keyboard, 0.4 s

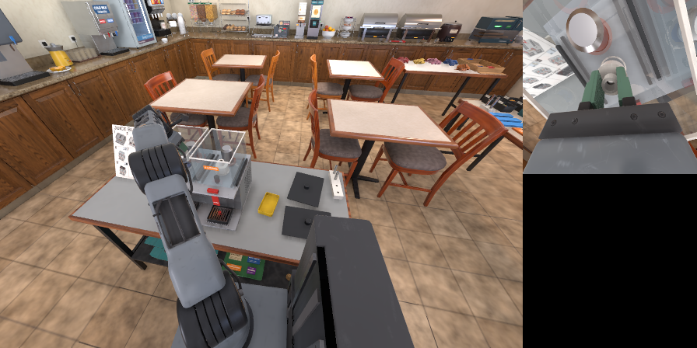R -346 478 674, 21 91 35, 85 0 -52, 22. Base. Head -83 43. Camera 1529, 0 68 73, 100 0 0

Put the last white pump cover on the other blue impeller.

> d1 f3 x22
